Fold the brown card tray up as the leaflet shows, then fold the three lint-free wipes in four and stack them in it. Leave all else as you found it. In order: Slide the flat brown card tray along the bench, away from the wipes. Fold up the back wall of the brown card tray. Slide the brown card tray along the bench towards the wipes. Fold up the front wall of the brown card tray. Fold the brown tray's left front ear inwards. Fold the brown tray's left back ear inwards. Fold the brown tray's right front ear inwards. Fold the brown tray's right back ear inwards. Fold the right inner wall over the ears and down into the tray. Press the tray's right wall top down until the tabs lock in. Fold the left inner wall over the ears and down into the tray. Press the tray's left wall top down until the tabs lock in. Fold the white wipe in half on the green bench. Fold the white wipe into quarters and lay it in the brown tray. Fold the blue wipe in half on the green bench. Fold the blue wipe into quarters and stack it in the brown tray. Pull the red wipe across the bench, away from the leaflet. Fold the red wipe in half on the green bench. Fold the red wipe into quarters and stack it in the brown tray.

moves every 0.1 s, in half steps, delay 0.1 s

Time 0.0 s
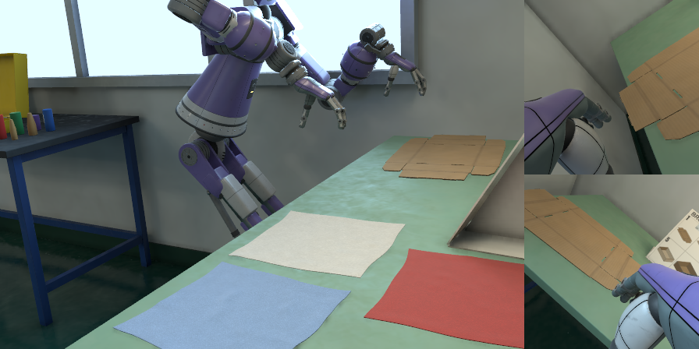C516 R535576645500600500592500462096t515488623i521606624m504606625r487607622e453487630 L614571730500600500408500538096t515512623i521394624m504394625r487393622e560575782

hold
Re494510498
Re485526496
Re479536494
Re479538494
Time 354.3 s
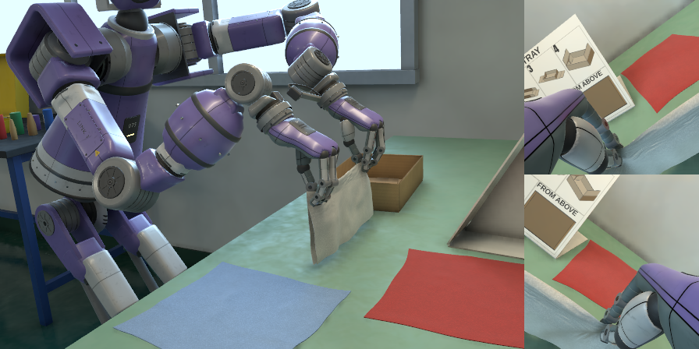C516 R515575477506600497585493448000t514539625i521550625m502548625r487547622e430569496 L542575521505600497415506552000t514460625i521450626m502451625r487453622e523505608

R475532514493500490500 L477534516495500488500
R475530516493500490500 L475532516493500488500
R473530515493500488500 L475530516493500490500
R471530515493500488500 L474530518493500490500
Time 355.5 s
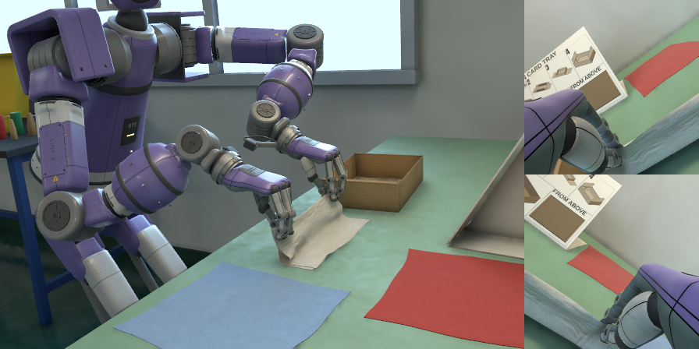C516 R499593487529594482580466451000t514539625i521550625m502547624r487547622e398585508 L526593531529594482420534549000t514460625i521450626m502451625r487453622e524521612

R468526516493500488500 L471524521493500488500e496526493
R468524518493500488500 L469524520493500488500
R468524516493500490500 L470524519494500490500
R471520515494500490500 L474522518494500490500
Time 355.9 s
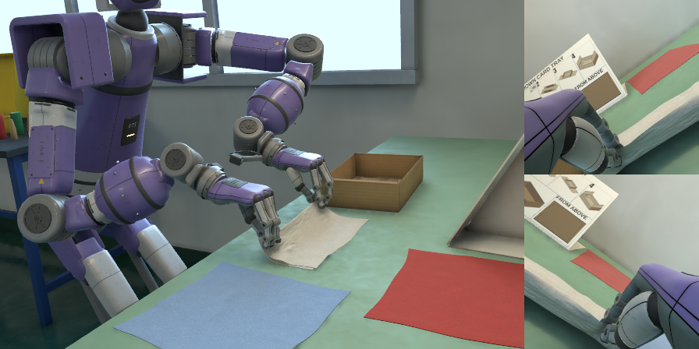C516 R493598491537590478577457453000t514539625i521550625m502547624r487547622e386587514 L520597535537590477423543548000t514460624i521450626m502451625r487453622e523527611

R473520513494500490500 L476520518494500490500e491540504
R480514511496502493500 L481514515496500493500e491538510
R485510508497502495500 L487510511497498495500e493530509
Le497516503
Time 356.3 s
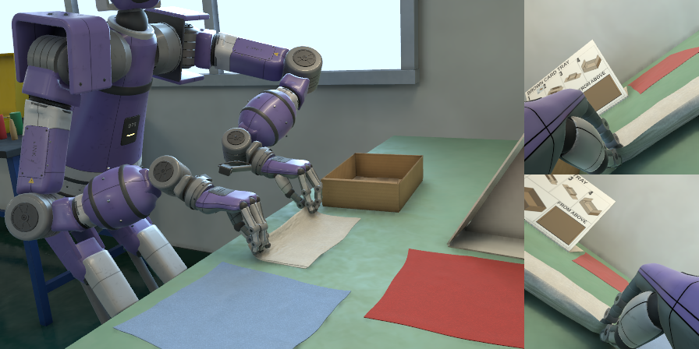C516 R489601494542587474574451454000t514539625i521550625m502547624r487547622e377588520 L515601538542587474426549546000t514460624i521450626m502451625r487453622e521535611

R497502497498500499500 L500502500501500498500
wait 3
R501502498
hold
hold
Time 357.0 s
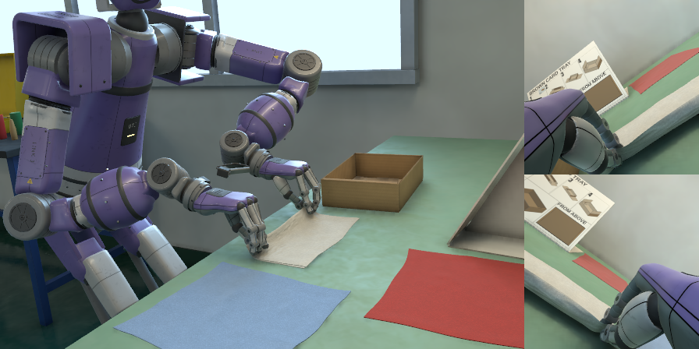C516 R488601494543586474574450455000t514539625i521550625m502547624r487547622e376588522 L515601538543586473426550545000t514460624i521450626m502451625r487453622e521537612

Rt505534483i497480490m503493496r500501500 Lt506466482i497522489m503509495r500499500
Rt503518492i499496498m501503499r499509501 Lt504482492i499505498m502499499r499492501
Rt501492499i500517502m500517501r499527502 Lt502510500i500485501m501481501r498473502
Rt500476500i500527500m499527501r500526500 Lt501527500i500475500m500470501r499473500
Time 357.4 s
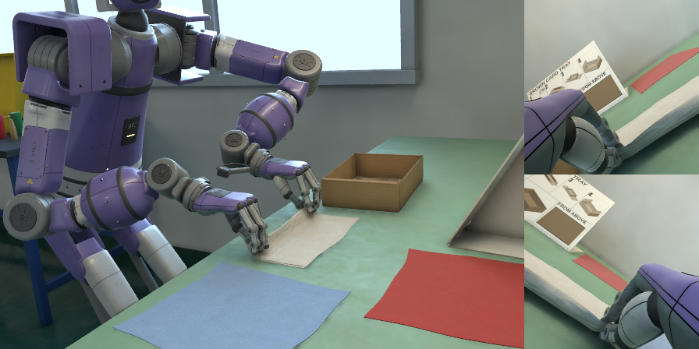C516 R488601494543586474574450455000t515540624i522552626m504551625r487553622e375588522 L515601538543587473426550546000t514459624i522447626m504449625r487448623e521537612

Rt500470501i499525499m501524500r501517499 Lt500531501i499476499m501475500r501482499
Rt500481500i499516498m501515499r501509498 Lt500519500i499483498m501486499r502492498
Rt500486500m500507500r501506499 Lt500511500i500493499m500496499r501494499
Rt499487501i500501500 Lt500511500i500498500m500499500
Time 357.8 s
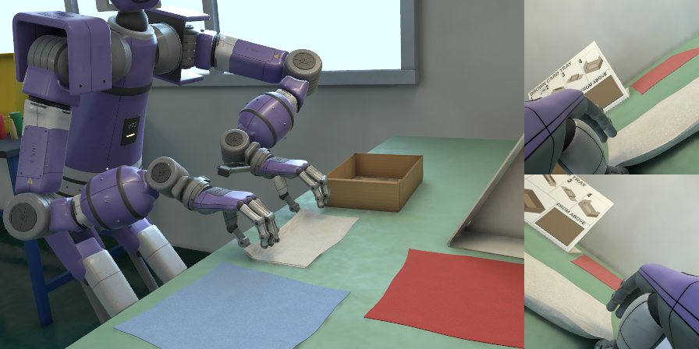C516 R488601494543586473573449455041t516522623i521579625m504578625r487577622e376588522 L515600538543586473426550545043t515479624i521422625m504421625r487423622e521536612

Rt499486501r500502500 Lt500512500
Rt499485501 Lt500512500
R498506501t499484501 L498504501t499513501
R495504503t499484501 L495502503t499513501
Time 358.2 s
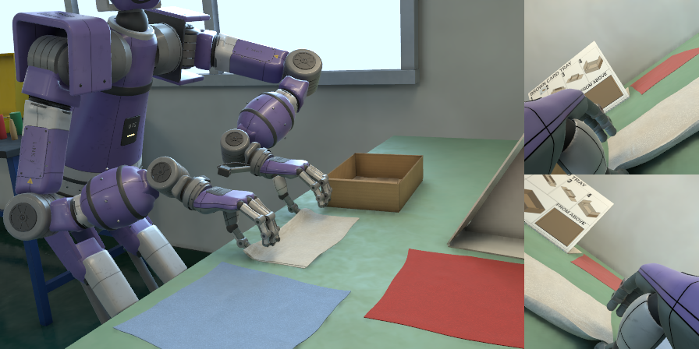C516 R488600494543586473573449455045t515520623i521579625m504580625r488580622e376588521 L515600538543586473426550545046t515482623i521421625m504420625r487420622e521536612

R492504506t499483501 L490500506t499513501
R487504509t499484500 L485502508t499512501
R480506511 L480502513t499511501e494520513
R475504516 L475502516e493526519
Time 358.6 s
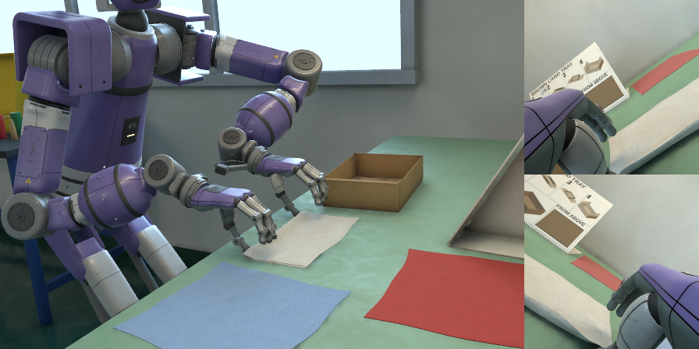C516 R486599495543586473573449455051t515514624i521579625m504580625r487580622e375588522 L513599539543586473426550545051t515486624i521421625m504420625r487420622e521536612

R472500519501500502500 L472498519502500501500t500509500
R472492519503500505500 L470490517503500503500
R475482516505500505500t500493500 L473480515505500505500t500505500
R477468514504500507500t500499500e494494484 L478466512504500507500t500498500
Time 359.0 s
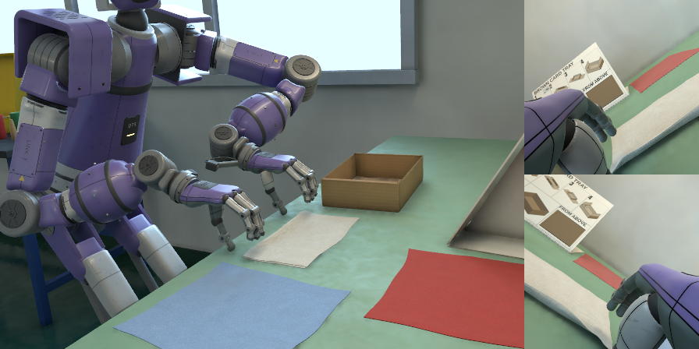C516 R481598498541588475575452454061t514504624i521579625m504580625r487580622e370586524 L507598543541587475426548546059t515494625i521421625m504420625r487420622e520540615

R483460510504500507500t501509501 L483460510504500507500t500492500
R493458504506500510500t501511500 L491458504506500508500t500492500
R500460500507500510500 L498458499507500510500e511466505
R504460499507500512500 L503460497507500512500e511462505
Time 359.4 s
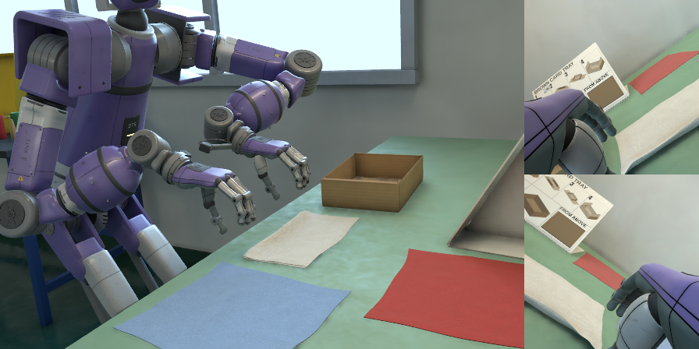C516 R478590500536591478577458452053t515511625i521579625m504580625r487580622e370586520 L504590545536591478423542548052t515488625i521421625m504420625r487420622e521537616

R505464497506500510500t500502500 L505464495506500510500
R507470498506500508500 L505470495504500507500
R507480496504500507500 L505480497503500505500
L502490499
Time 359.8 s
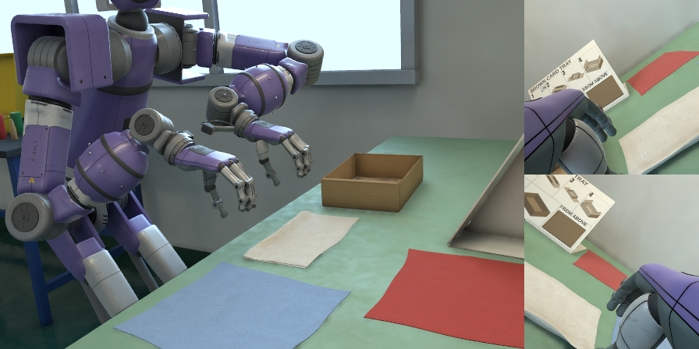C516 R478583500530594482580465451050t515514624i521579625m504580625r487580622e380587515 L505583544530594482420535549051t515486625i521421625m504420625r487420622e523530617

hold
hold
L500500500
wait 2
L502502499
hold
L502500501
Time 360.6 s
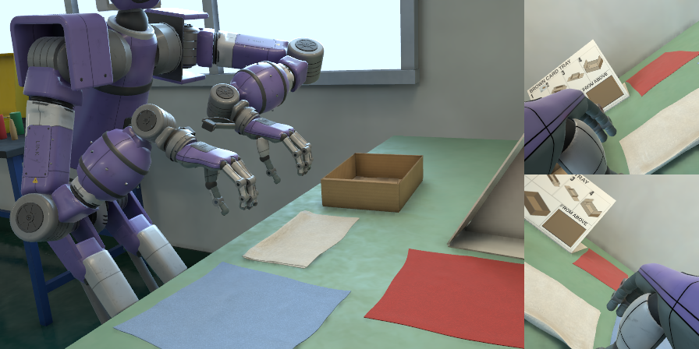C516 R479583500529594482580466451050t515514624i521579625m504580625r487580622e382587514 L505582544530594482420535549051t515486625i521421625m504420625r487420622e523529618

hold
hold
hold
Le493532517
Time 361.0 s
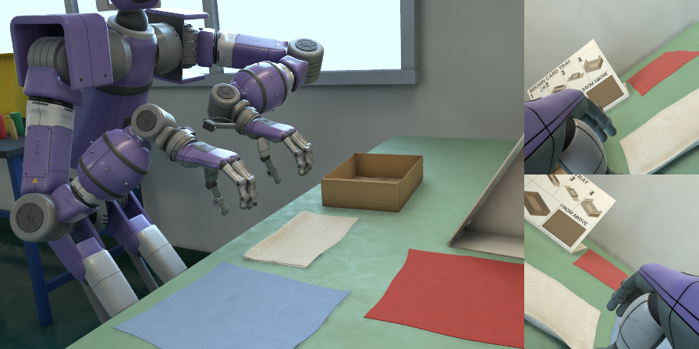C516 R479583500529594482580466451050t515514624i521579625m504580625r487580622e382587514 L506582544530594482420535549051t515486625i521421625m504420625r487420622e523529618

Le485562531
Le478576535
L500502500500500500500e474574532
Le469572529
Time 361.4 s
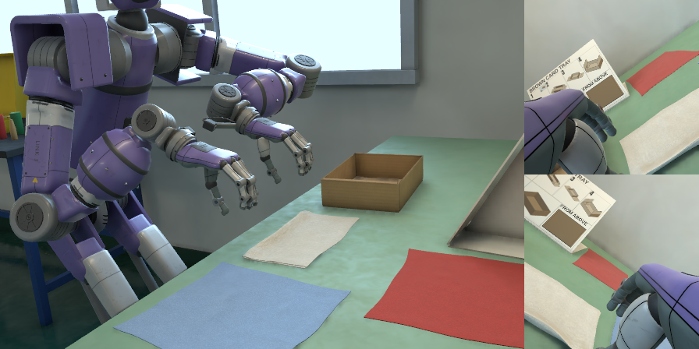C516 R479583500529594482580466451050t515514624i521579625m504580625r487580622e382587514 L506582544529594482420534549051t515486625i521421625m504420625r487420622e520539623

L500500500e466570526
Le462568523
Le457568521
Le453566518
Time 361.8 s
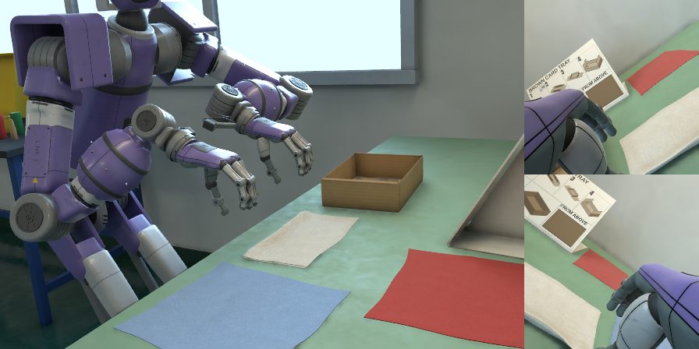C516 R479583500529594482580466451050t515514624i521579625m504580625r487580622e382587514 L506582544529594482420534549051t515486625i521421625m504420625r487420622e513554628

Le448566514
Le443566511
Le440562508
Lt500502500i500497500m500498500r500498500e437558503
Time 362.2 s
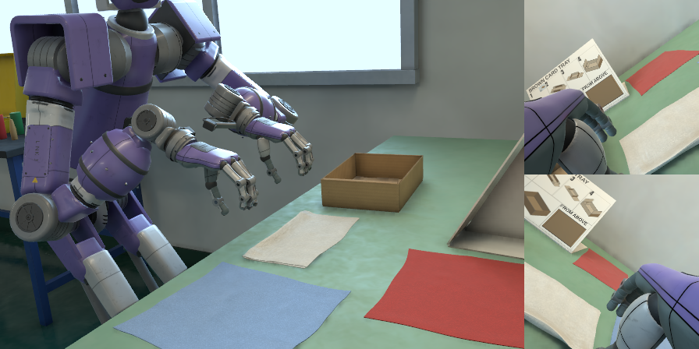C516 R479583500529594482580466451050t515514624i521579625m504580625r487580622e382587514 L506582544529594482420534549051t515486625i521421625m504420625r487420622e503567631

R499498496 L503500497502504501500t500504500i500495500m500495500r500495500e458536503
R501498490501500502500 L507500491502510501500e490508506
R500498484 L510500486503518503500
R502498478503500505500 L512502480505524505500
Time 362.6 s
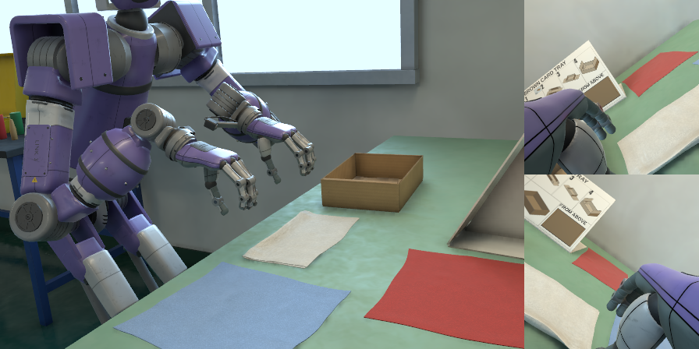C516 R479582498528594483580467451050t515514624i521579625m504580625r487580622e383586513 L506582543527594482422533554059t515490625i521416625m504416625r487415622e494574631

R501498473505502505500 L513500477505528505500
R502498469505502505500 L513500475507532506500
R502498469503502505500 L513500475507534506500
R502496469502502507500 L513500475507532506500
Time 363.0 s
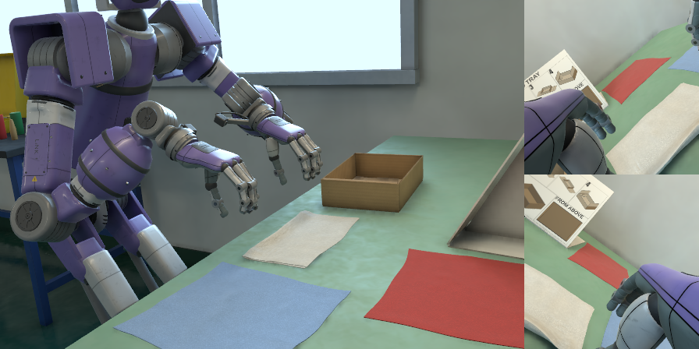C516 R479582493525596485581471449050t515514624i521579625m504580625r487580622e385585509 L509583538520596482434527570059t515490625i521416625m504416625r487415622e499570633

R502496469504500507500 L511500474506532508500
R502498469505500505500 L510500474506532508500
R502498469505502505500 L509500476507532506500
R502496469503502505500 L509500476507532506500
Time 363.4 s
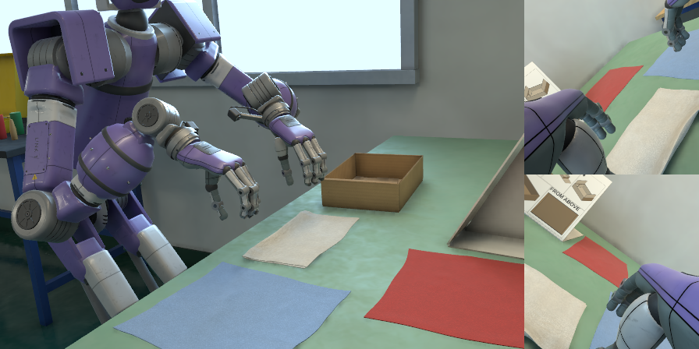C516 R479582487520597488582476448050t515514624i521579625m504580625r487580622e388584505 L510583533511598483451520585059t515490625i521416625m504416625r487415622e504565633

R502496469503500505500 L507500475507532504500
R502498469505500505500 L503502474506532502500
R502498469505502505500 L501504473506532502500
R502496469504502507500 L501506473506534502500
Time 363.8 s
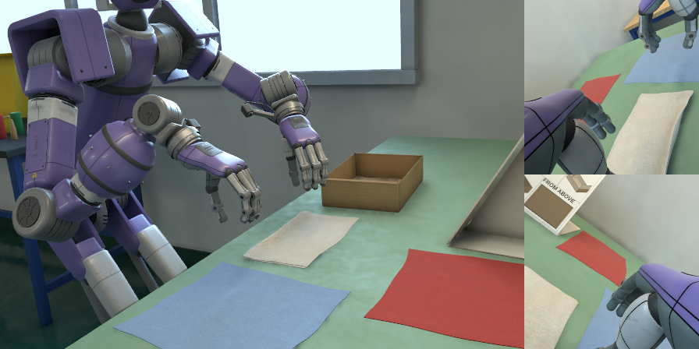C516 R480581480516598490582481447050t515514624i521579625m504580625r487580622e390582501 L511583527505599486472515595059t515490625i521416625m504416625r487415622e509560630

R502496469 L501506473506534500500
R502496469503500505500 L499508473506532500500e516478471
R502498469505502505500 L499512473506532500500
R502496469504502507500 L499512473506532502500
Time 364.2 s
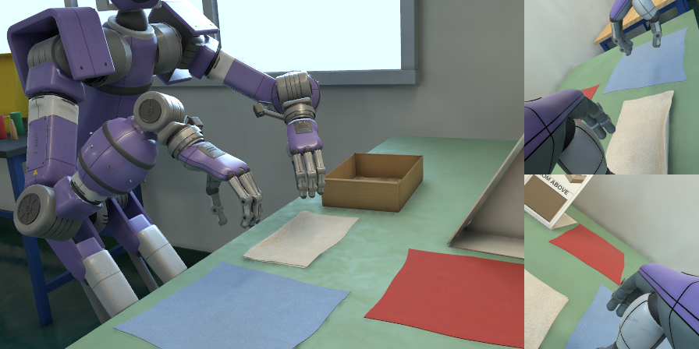C516 R480580473511599493583487445050t515514624i521579625m504580625r487580622e393579496 L511585521502600491498509600059t515490625i521416625m504416625r487415622e513555622

R502498469502502507500 L499514475506534502500
R502498469503500505500 L499516475506534500500
R502496469505500505500 L498518477506532500500
R502496469505502505500 L498520477506532500500
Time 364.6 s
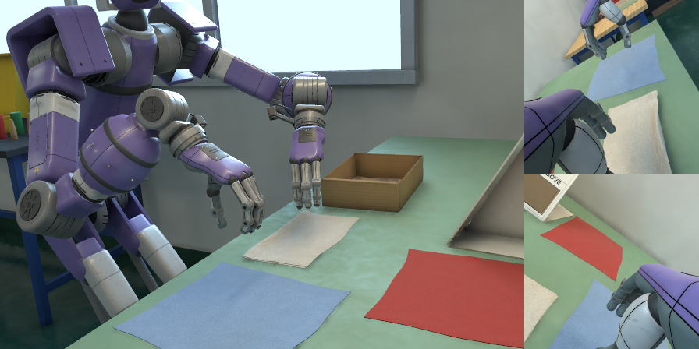C516 R480580468507600495583491445050t515514624i521579625m504580625r487580622e395577493 L511588517500600495519505598059t515490625i521416625m504416625r487415622e514553616

R502496469503502505500 L500522479508532500500
R502498471503500505500 L499524481508532500500
R502498471503500505500 L498534485504528499500
R501498473505502505500 L497544487501524498500
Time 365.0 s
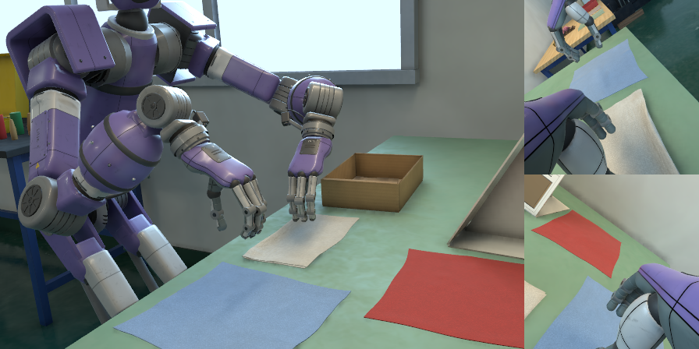C516 R481579462503600498583496444050t515514624i521579625m504580625r487580622e398574490 L511593513499600500541500591059t515490625i521416625m504416625r487415622e513552607

R502496478503502505500 L498548491500518500500
R502498484 L500540494500514500500
R502500492 L501526498500508500500
R501500496500500500500
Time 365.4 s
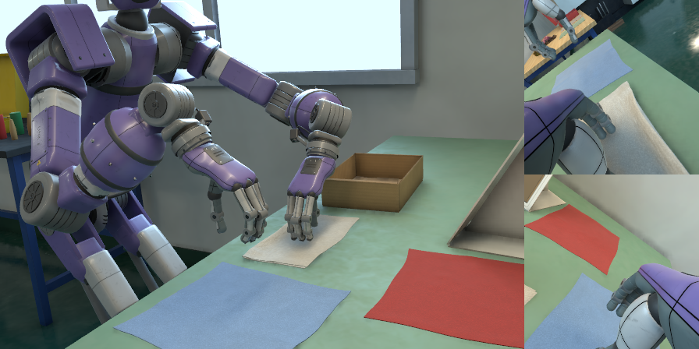C516 R481579458500600500582499443050t515514624i521579625m504580625r487580622e400572487 L510602511499600501552500585059t515490625i521416625m504416625r487415622e510554602

hold
hold
hold
L500502500
L500506500
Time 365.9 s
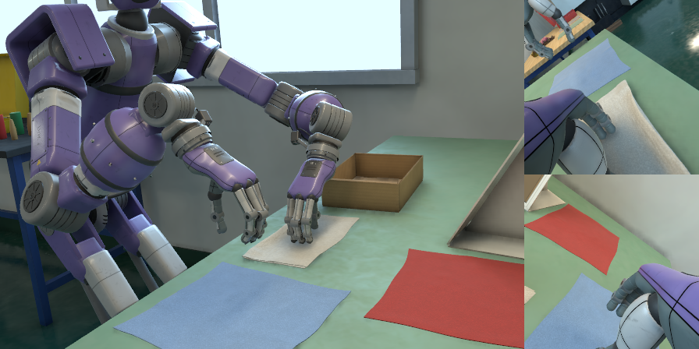C516 R481579457500600500582499443050t515514624i521579625m504580625r487580622e401572487 L510602511499600500553500585059t515490625i521416625m504416625r487415622e510554601

L500508500
L500510500
L500508500
L500510500
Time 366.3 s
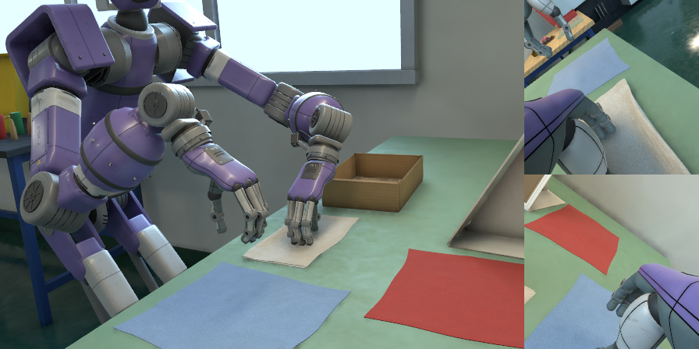C516 R481579457501600500582499443050t515514624i521579625m504580625r487580622e401572487 L510603511499600500553500585060t515491625i521416625m504416625r487415622e510555601

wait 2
Li500499500
Lt500499499
hold
Lm499499501
Lt501499500
Li500498500
Lt500496501i500501500m500501501r500502500
Lt500493500i500505500m500505500r500505500
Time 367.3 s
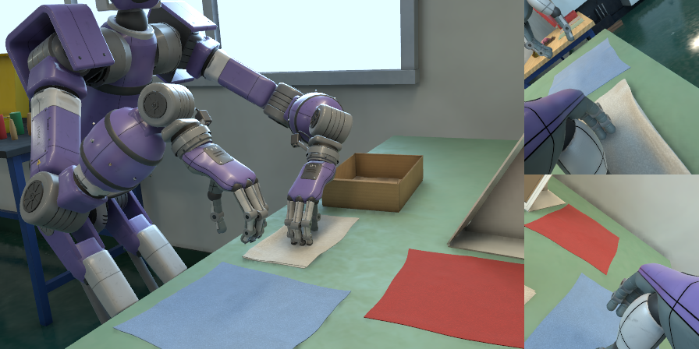C516 R481579457501600500582499443050t515514624i521579625m504580625r487580622e401572487 L510603511499600500553501585060t515491624i521416625m504416625r487415622e510555601

Lt500494500
L499508502t500495500i500505500m500505500r500505500
Lt500495500i500505500m500505500r500505500
Li500505500r500505500
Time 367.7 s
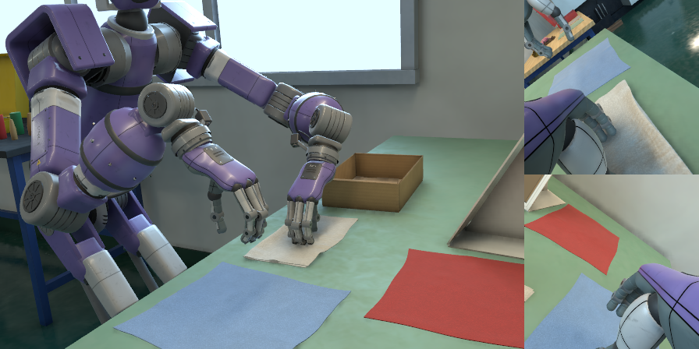C516 R481579457501600500582499443050t515514624i521579625m504580625r487580622e401572487 L510603511499600500553500585051t515487624i521421625m504421625r487421622e510555601

Lt500495500i500505500m500504500r500505500
Li500505500m500504500r500505500
L501510502t500496500i500505500m500504500r500505500
Lt500496500i500505500m500504500r500505500
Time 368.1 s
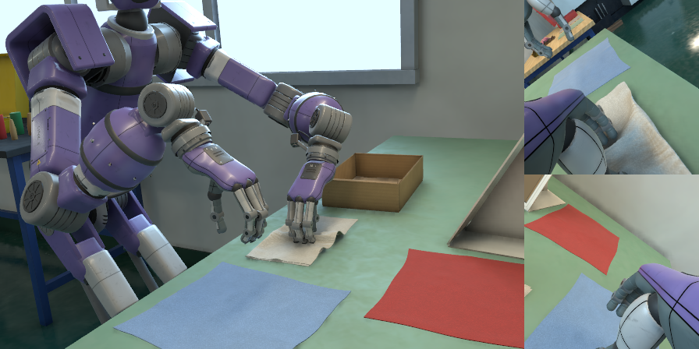C516 R481579457501600500582499443050t515514624i521579625m504580625r487580622e401572487 L510603511499600500553500585043t514483624i521426625m504426625r487427622e510555601

Lt500495500i500505500m500504500r500505500
L499508502i500505500m500504500r500505500
Lt501495500i500505500m500504500r500505500
Lt501495500i500505500m500504500r500505500
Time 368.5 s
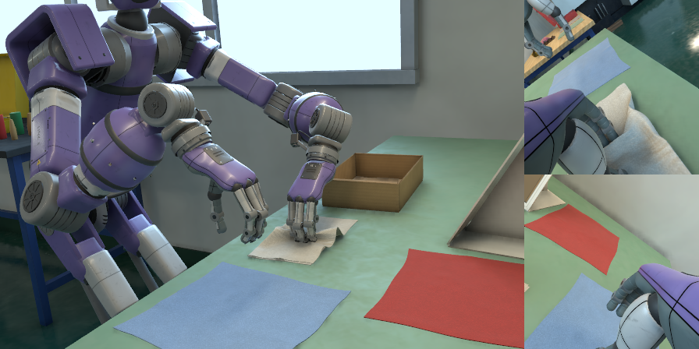C516 R481579457501600500582499443050t515514624i521579625m504580625r487580622e401572487 L510603511499600500553500585034t514480624i521431625m504431625r487434622e510555601

Lt501495500i500505500m500504500r500505500
L501510502t500495500i500505500m500504500r500505500
Lt500495500i500505500m500504500r500505500
Lt500495500i500505500m500504500r500505500
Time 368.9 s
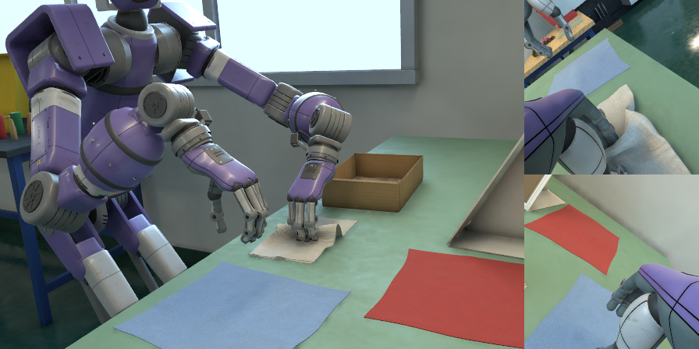C516 R481579457501600500582499443050t515514624i521579625m504580625r487580622e401572487 L510603511499600500553500585024t515476624i521437625m504437625r487441622e510555601

L499508502t500494500i500505500m500504500r500506500
Lt500494500i500505500m500504501r500506500
Lt500493500i500506500m500504501r500506500
Lt501493500i500506500m500505500r500506500
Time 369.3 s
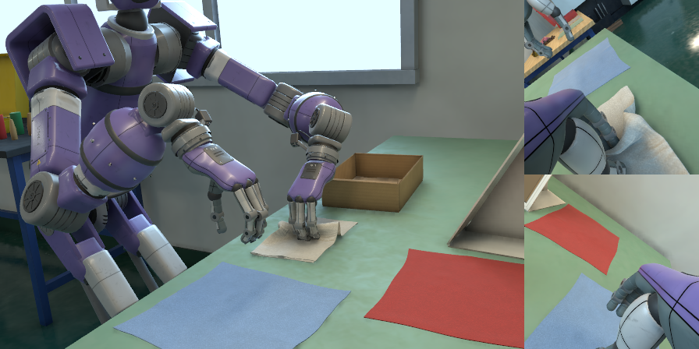C516 R481579457501600500582499443050t515514624i521579625m504580625r487580622e401572487 L510603511499600500553500585015t514471625i521442626m504441625r487447622e510555601

Lt501493500i500506500m500505500r500505500
Lt500493500i500507500m500505500
L501510502t500492500i500507499m500505500
Lt500497499i500507498m500506500
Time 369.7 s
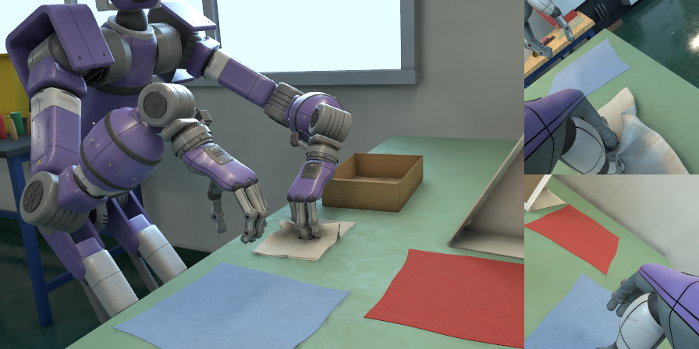C516 R481579457501600500582499443050t515514624i521579625m504580625r487580622e401572487 L510603511499600500553500585005t515467626i521447626m504446626r487452622e510555601

Lm500506499
L499508502t501483495i499507497m500504497
L501508502t503470489i498514494m501506496
Lt505459481i498520490m501509494
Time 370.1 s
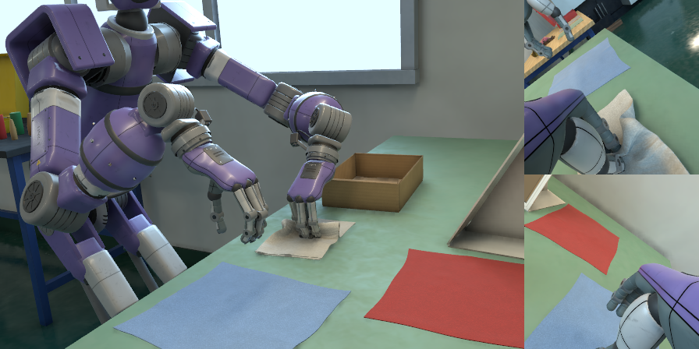C516 R481579457501600500582499443050t515514624i521579625m504580625r487580622e401572487 L510603511500600500553500585000t515465625i521451625m504449625r487453622e510555601

Lt505460480
L500510500
hold
hold
L500508500
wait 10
L499510502
hold
L499508502
hold
hold
L500496500
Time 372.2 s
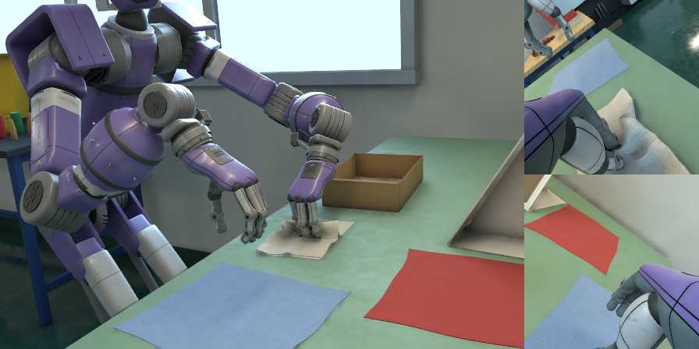C516 R481579457501600500582499443050t515514624i521579625m504580625r487580622e401572487 L510603511500600500553500585000t515463625i521450626m504449625r487453622e510555601

L500490500
L500480500
L499468502
L499458502i498522489m501510495
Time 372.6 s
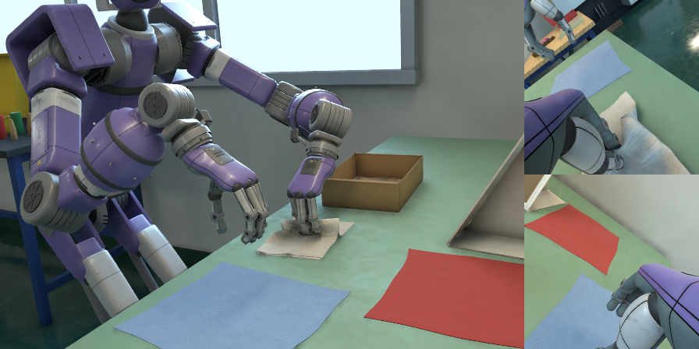C516 R481579457500600500582499443050t515514624i521579625m504580625r487580622e401572487 L510599511499600500553500585000t515463625i521450626m504449625r487453622e511553601

L500456500
L501454498t505461480
L500456500
L500454500
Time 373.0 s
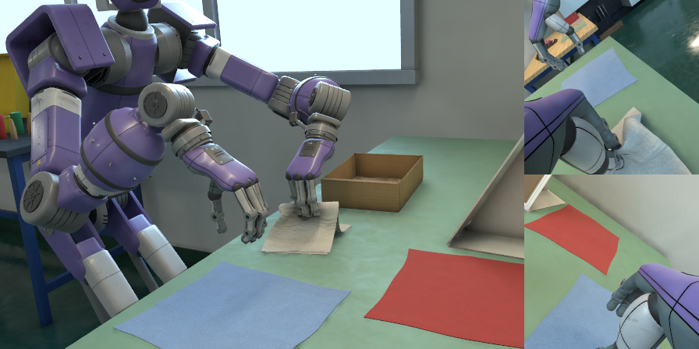C516 R481579457501600500582499443050t515514624i521579625m504580625r487580622e401572487 L510591511500600500553500585000t515463625i521450626m503450625r487453622e512551601

L500454500
L500454500
L502456501
L502456501
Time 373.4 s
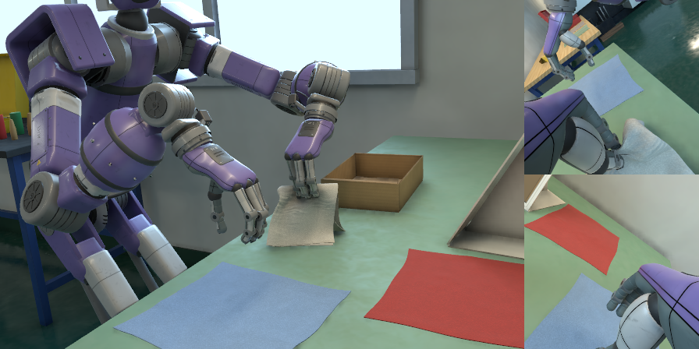C516 R481579457500600500582499443050t515514624i521579625m504580625r487580622e401572487 L510582511499600500553500585000t515463625i521450626m503450625r487453622e514547601

L501456502
L499456502
L501456502
L503456503e511472499
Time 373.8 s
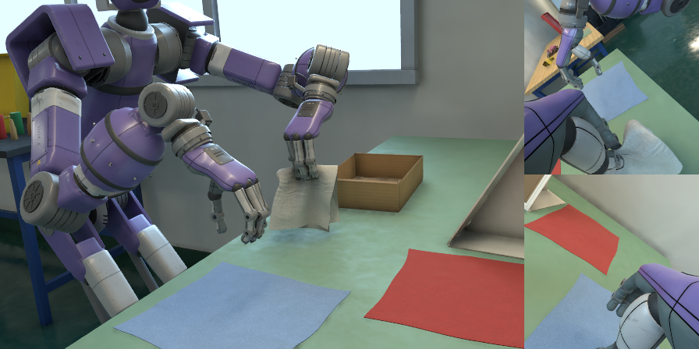C516 R481579457500600500582499443050t515514624i521579625m504580625r487580622e401572487 L511572511499600500553500585000t515463625i521450626m503450625r487453622e516543600

L505456504
L507456504
L510458507
L512462508
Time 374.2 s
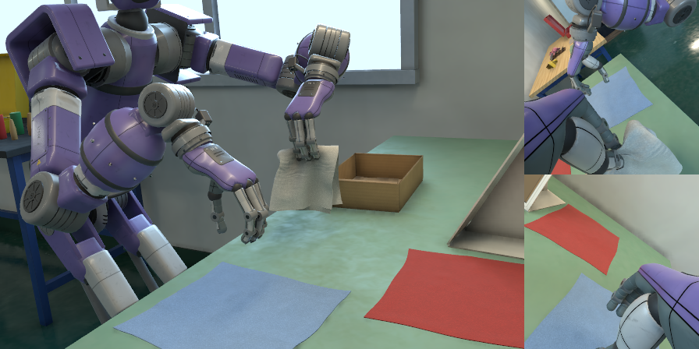C516 R481579457501600500582499443050t515514624i521579625m504580625r487580622e401572487 L512563512499600500553500585000t515463625i521450626m503450625r487453622e518538600

L514464508
L510472507
L509478507
hold
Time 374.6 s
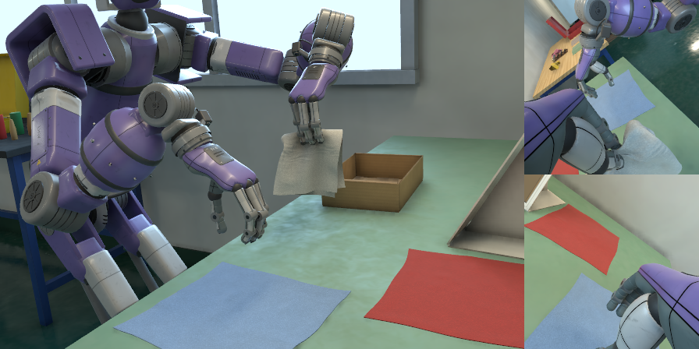C516 R481579457500600500582499443050t515514624i521579625m504580625r487580622e401572487 L514556514499600500553500585000t515463625i521450626m503450625r487453622e519534600

L502496501
hold
hold
hold
